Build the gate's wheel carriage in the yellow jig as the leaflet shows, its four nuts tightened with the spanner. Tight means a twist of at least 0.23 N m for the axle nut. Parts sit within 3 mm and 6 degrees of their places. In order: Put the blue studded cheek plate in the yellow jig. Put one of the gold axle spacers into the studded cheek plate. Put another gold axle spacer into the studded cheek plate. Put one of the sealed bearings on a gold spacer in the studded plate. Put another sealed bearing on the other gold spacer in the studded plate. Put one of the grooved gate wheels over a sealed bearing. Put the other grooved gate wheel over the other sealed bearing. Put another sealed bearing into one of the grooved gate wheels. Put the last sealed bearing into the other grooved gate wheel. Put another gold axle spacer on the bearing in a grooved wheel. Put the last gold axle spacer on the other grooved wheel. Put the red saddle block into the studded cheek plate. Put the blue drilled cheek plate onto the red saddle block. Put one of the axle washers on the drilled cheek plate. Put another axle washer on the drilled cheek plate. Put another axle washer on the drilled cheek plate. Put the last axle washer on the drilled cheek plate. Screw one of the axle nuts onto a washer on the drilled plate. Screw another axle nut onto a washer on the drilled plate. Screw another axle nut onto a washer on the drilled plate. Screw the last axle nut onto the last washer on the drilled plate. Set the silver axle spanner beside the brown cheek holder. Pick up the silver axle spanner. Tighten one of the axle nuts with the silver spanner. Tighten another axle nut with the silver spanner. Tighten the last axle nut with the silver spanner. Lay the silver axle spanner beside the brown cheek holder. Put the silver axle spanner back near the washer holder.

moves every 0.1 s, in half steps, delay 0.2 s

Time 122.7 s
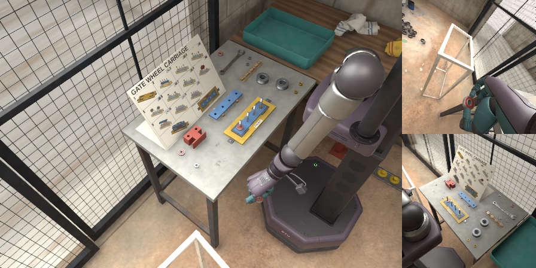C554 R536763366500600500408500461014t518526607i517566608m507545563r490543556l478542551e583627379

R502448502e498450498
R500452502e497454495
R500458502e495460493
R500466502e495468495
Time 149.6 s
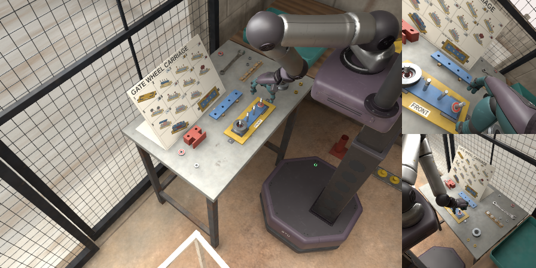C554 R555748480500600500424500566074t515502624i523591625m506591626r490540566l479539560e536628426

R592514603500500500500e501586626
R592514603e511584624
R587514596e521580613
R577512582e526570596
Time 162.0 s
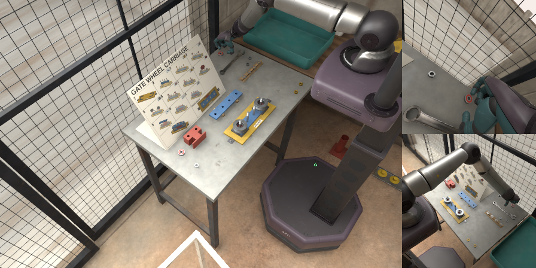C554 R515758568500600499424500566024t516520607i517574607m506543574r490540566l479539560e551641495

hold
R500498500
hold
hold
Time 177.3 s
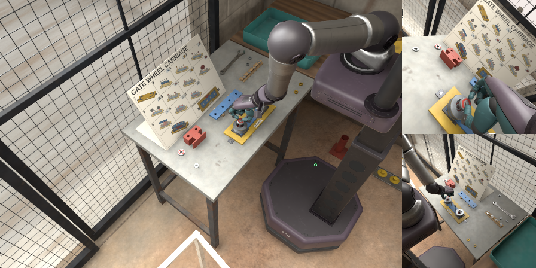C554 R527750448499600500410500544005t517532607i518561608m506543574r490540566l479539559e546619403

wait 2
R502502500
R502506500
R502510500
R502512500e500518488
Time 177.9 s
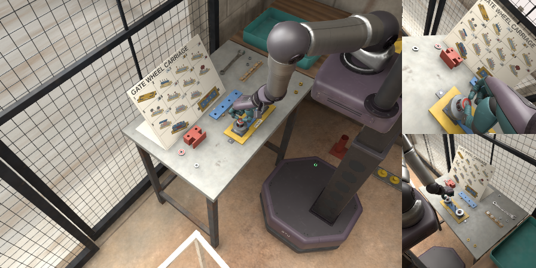C554 R527751448499600500410500544005t517532607i518561608m506543574r490540566l479539559e546620403

R502514500e500520488
R504516499500500498500i499502501e499518492
R504518499i499502502
R504522499
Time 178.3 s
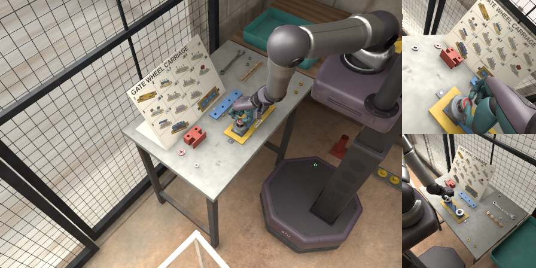C554 R526752448499600500410499544005t517533606i519561606m506543574r490540566l479539559e545622402

R504524501t501499501i499502503
R504528501t501498502
R504528501i499502504
R504528501
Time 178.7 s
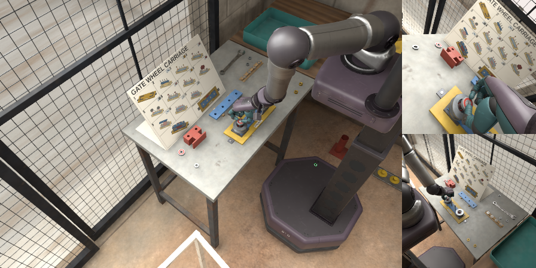C554 R526753448499600500410499544004t517533604i518561606m506543574r490540566l479539559e545623402

R504528501
R506530501t501497504i499503504
R506530501
R506530501t501496505i499503505
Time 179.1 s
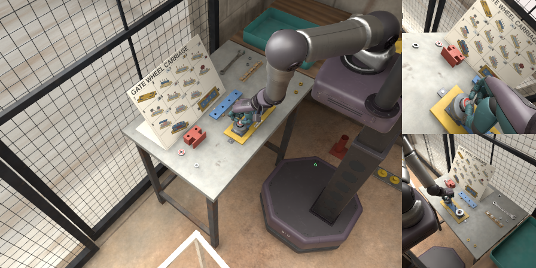C554 R526755448499600500410499544004t517533604i518561606m506543574r490540566l479539559e545625402

R504528501
R504528501
R506530499t500495505i498504504
R506530499i498505504
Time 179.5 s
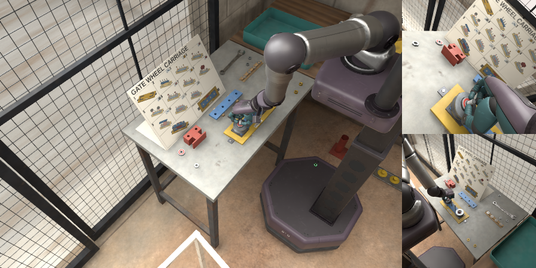C554 R526757448499600500410499544004t518533605i518560607m506543574r490540566l479539559e544627402

R506530499
R506534499i498506505
R500500502500500500500
Ri498507505
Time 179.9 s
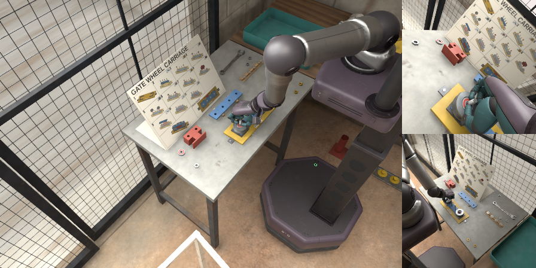C554 R526759448499600500410499544004t518533606i518560607m506543574r490540566l479539559e544629402

Rt501495505i498507505
hold
Rt501497502
Ri499504502
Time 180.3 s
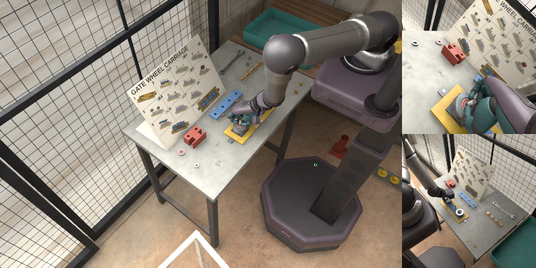C554 R526758448499600500410499544007t517531608i518563609m506543574r490540566l479539559e544628402

R502506500t500496501i498505501
R502484500t499484500i497518499
R498452500t499482500i497520499
R471438489500494500500i498513498
R437444475500486500500t499500498i500499498e520434501
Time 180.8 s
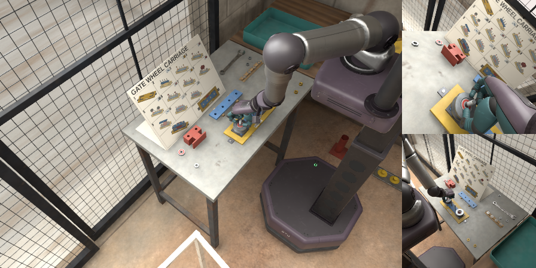C554 R526757448499600500410499544022t517522609i516574610m506543574r490540566l479539559e544627402

R403474461500480500500t499505498i501494499
R384500454500476500500i501494499
R375518450500474500500
R375526450500474498500
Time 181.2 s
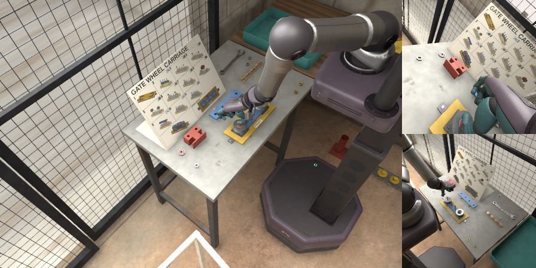C554 R514749443499600499407499536027t516518607i516577608m506543574r490540566l479539559e546617403

R373528450500474500500
R375528450500474500500
R374528452500474500500
R375526450500474500500
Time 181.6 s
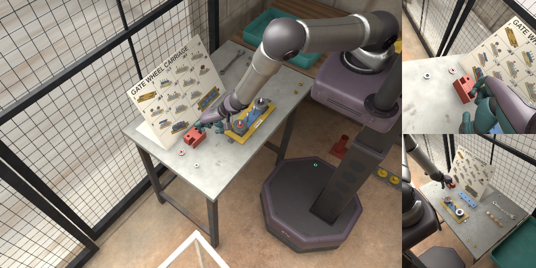C554 R492754434500600500402500521025t516519606i516575607m506543574r490540566l479539559e544620407

R384524456500476500500
R399520460500480502500
R429514474500486502500
R464506486
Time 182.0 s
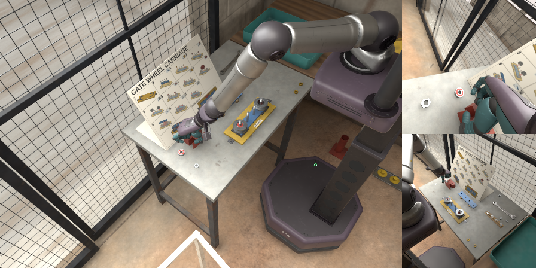C554 R471759426501600500400501506025t516519606i516575607m506543574r490540566l479539559e538627415

hold
R500498498
hold
hold
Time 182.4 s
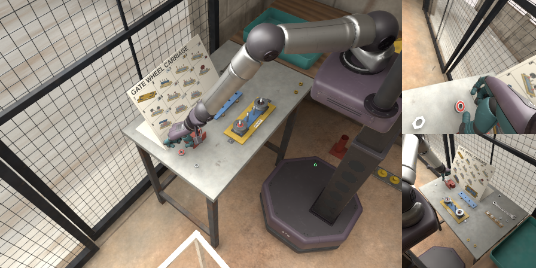C554 R464760424501600500400501502025t516519606i516575607m506543574r490540566l479539559e536632420

R504520499
R504542499
R504552499
R502544500
R502530500
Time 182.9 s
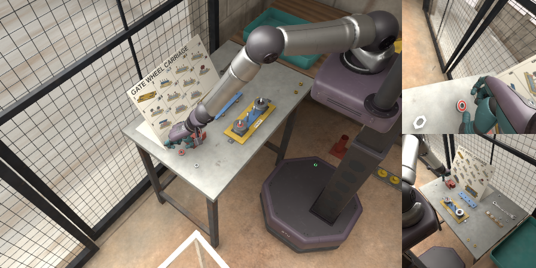C554 R464763423501600500400501502025t516519606i516575607m506543574r490540566l479539559e536635420

R504522501t501504500i501495500
R502512500
R502508500
Ri500496501
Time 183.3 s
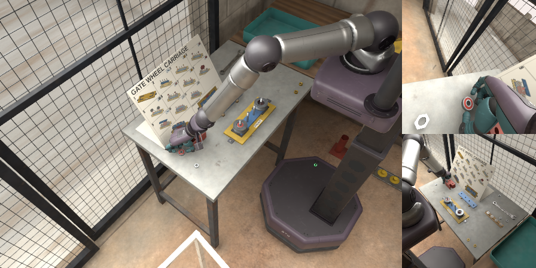C554 R464770423501600500400501502024t516520606i517574607m506543574r490540566l479539559e535642419

Rt500501500i500496501
Rt500503500i500496501
Rt500504500i500495500
Rt500499500i500498500
Rt501504498i501495498m500500499r500500499l500500499
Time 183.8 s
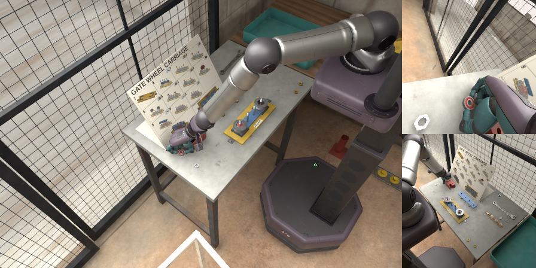C554 R463771423500600500400500502016t517524607i517567608m506543574r490540566l479539559e535643419

R506498501t501511496i502490495m500500497r500500497l500500497
R504490501t502516494i503486493
R504474501m500500497r500500497
R502452498t501516494i502485493m500500497r500500497l501501498
R508430503m500500497l501501498
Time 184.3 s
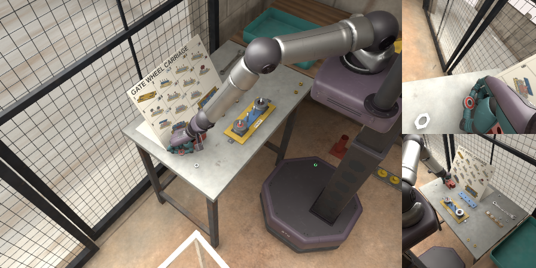C554 R464771423500600500400500502014t517526606i518565607m506543572r490540564l479539557e535642419

R517412509500502500500m500500497r500500497l501501498
R537408521500508500500i503484492m500500497r500500497l500500498
R559418534500512500500e527412472
R581440546500518500500m500500497r500501497l500500498e528430464
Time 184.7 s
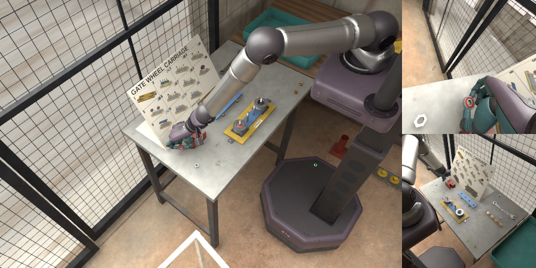C554 R465761424500600500400500502013t517526607i517566608m506543568r490540561l479540555e536632420

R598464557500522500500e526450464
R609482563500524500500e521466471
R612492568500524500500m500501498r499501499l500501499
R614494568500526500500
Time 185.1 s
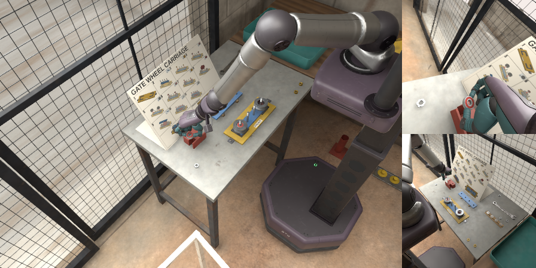C554 R474750430500600500400500510013t517526607i517566608m507543565r490541558l479540553e541619415

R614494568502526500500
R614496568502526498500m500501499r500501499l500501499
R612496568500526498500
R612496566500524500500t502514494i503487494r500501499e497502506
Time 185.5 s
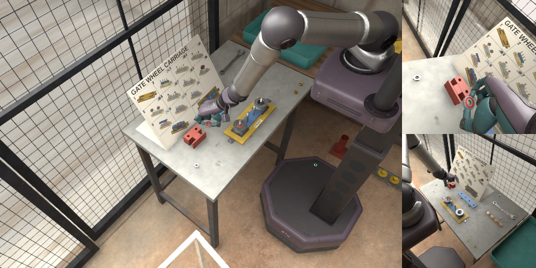C554 R496748443500600500404500526014t517526607i517566608m507544563r490542557l478541551e543615412

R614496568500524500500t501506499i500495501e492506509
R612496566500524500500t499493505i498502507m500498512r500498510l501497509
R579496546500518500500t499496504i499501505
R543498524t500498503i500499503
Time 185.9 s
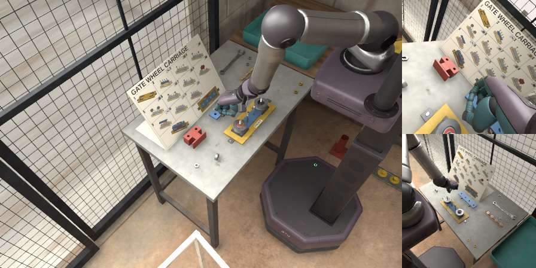C554 R512748453500600500408500539000t518540602i520552602m507545562r490543556l478542551e543615412

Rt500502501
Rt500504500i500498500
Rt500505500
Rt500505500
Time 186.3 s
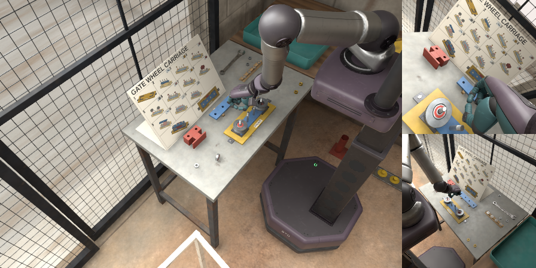C554 R525747460500600500412500547000t518537607i519551608m507543574r490540566l479539559e542616415

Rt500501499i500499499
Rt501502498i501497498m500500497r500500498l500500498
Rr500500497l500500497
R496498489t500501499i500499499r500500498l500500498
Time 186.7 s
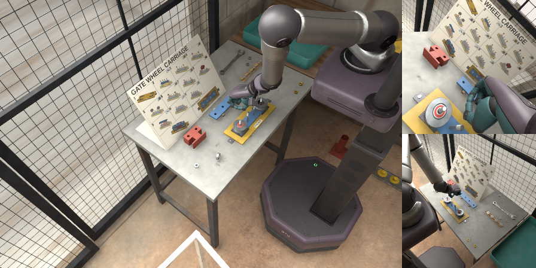C554 R525747460500600500412500547000t517540607i519552608m507543574r490541566l479539560e542616415

R483498467t498492501i498509501m500500501l501500500
R466500437500498500500t498483502i497521501m500500502r500500502l500500502
R452500413500496500500t498480502i497524500
R442500399t499485501i498517499m500500502r500500502l500500502
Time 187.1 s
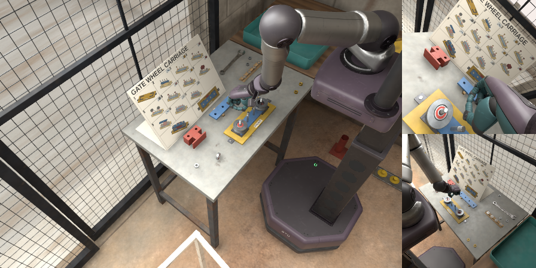C554 R524747459500600500412500547000t518539606i519552607m507543571r490540563l478539557e542616413

R437500392500496500500t499491500e548500411
R438500388500496500500t500496499
R438498388500496500500
R439508392500496500500t501500499
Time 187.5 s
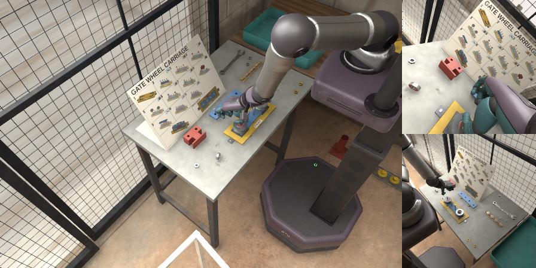C554 R514748443500600500411500546027t515518608i516577607m507543574r490540566l478539560e548615401

R442528399500496500500
R453550417
R471566446500498502500
R486564473
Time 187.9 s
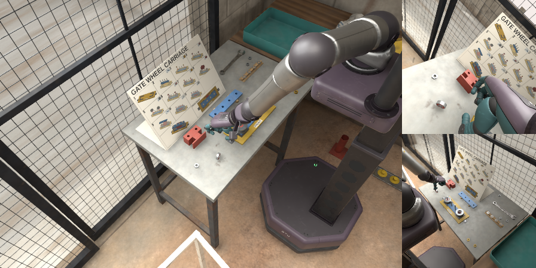C554 R503749424500600500410500544029t516517607i516577607m507543574r490540566l479539560e557619387

R497542491
hold
hold
hold
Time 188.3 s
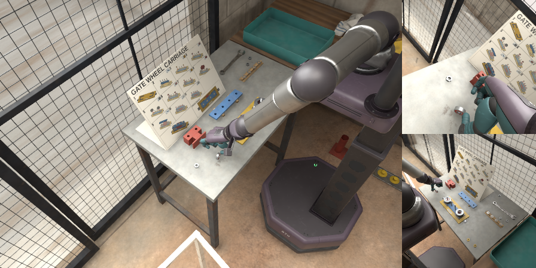C554 R499760416500600500410500543028t516517607i516577607m507543574r490540566l479539560e558631381

R500512502500498500500
R500524502
R500532502
R500532502500498500500
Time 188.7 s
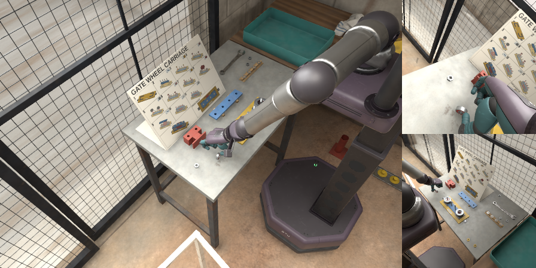C554 R499761416500600500409500542028t516517607i516577607m507543574r490540566l479539560e558632381

R497522504
R495514505
R493504505
R493502505
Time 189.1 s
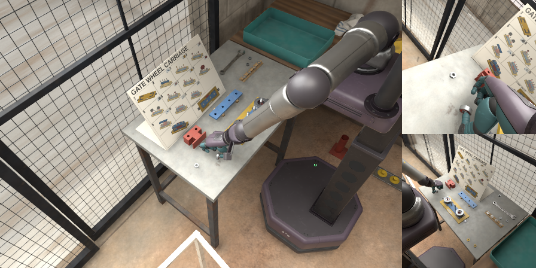C554 R498766417500600500409500541028t516517607i516577607m507543574r490540566l479539560e557637381

R491498505
R491498507
R491498507
R491498507
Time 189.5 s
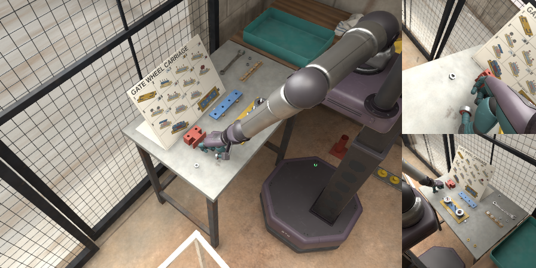C554 R496767417500600500409500541029t516517607i516577607m507543574r490540566l479539560e556638382

hold
hold
hold
hold
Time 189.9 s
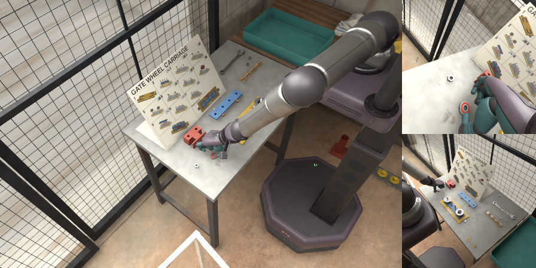C554 R495767418500600500409500541029t516517607i516577607m507543574r490540566l479539560e555638383

R511502496t500503499i500498500
R519504495t500506499i500496499m500500498r500500499l500500498
R519510495498500500500t500503500i500498500m499500500r500499500l501500500
R513514498t500499500r500500501
R504516501r500500501l500500501
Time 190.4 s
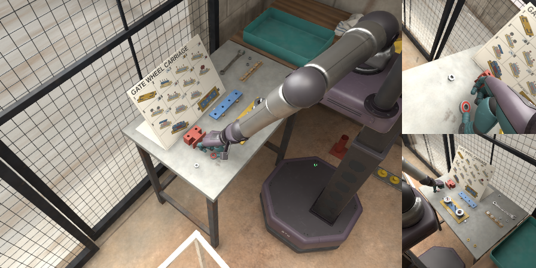C554 R496767418500600500409500541025t516519606i516575607m507543574r490540566l478539559e555638383

R502516500i500501500
hold
hold
hold
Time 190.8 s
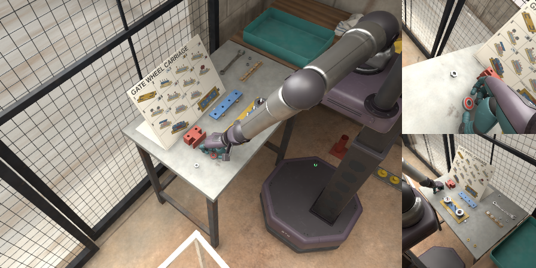C554 R497770417500600499409500541025t516519606i516575607m506543574r490540566l479539560e555640383

R500500500t501505500i501495500
R500502500502500500500
hold
Ri500496501
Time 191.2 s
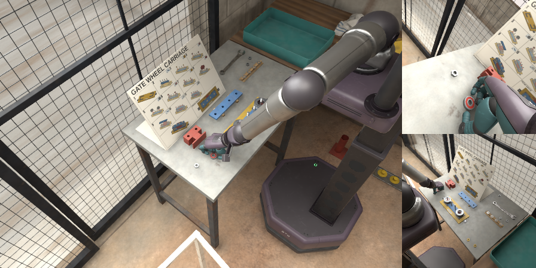C554 R497771417500600499409500541025t516519606i517574607m506543574r490540566l478539560e555641383

Rt500501500i500496501
Rt500502500i500496501
Rt500503500i500495500
Rt500504500i500495500
Rt500500499i500499500
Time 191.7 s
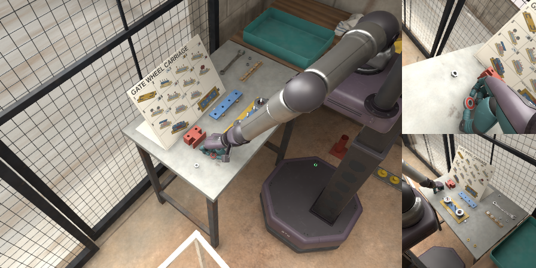C554 R497771417500600500409500541016t517524606i517567607m506543574r490540566l478539560e556642382

Rt500503499i500497499m501501498r500500498l501500499
R504498501t501506498i501494498m501500497r500500497l501500497
R504488501t501507498i501493498m500500497
R504480501t501508497i502492497m500500497r500500497l501500497
R502474500i501491497m500500497r500500497l501500497
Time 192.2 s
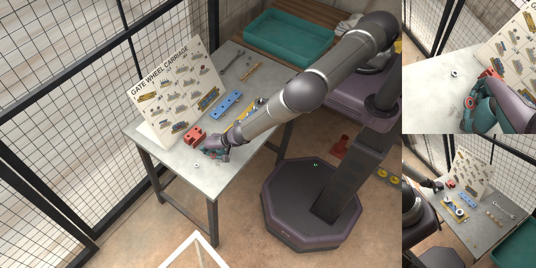C554 R497771417500600500409500541014t517526606i517566607m506544572r490540565l479539559e556642382

R502474500m500500497
R502474502m500500497r500500497l500500498
R502478502m500500497l500500498
hold
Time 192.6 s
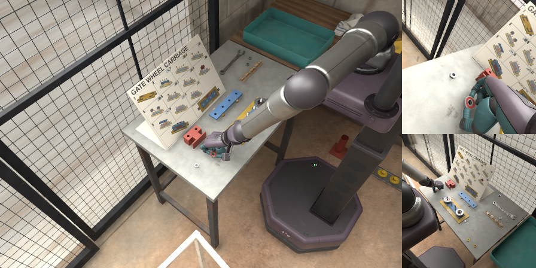C554 R497767417500600500409500541014t518526606i517566608m506543569r490540561l479539555e556638382

Rm500500497r500501498l500501498
R502498500
hold
Ri502491496m500501499r500501499l500501499
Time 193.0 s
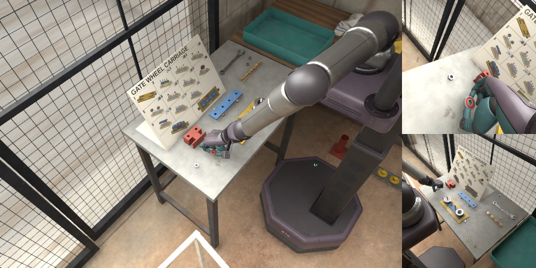C554 R497765417500600500409500541014t518526607i517566608m506543565r490540559l479539553e556636382

R502498500
R502492500
R502480500m500501499r499501499l500501499
R504458503
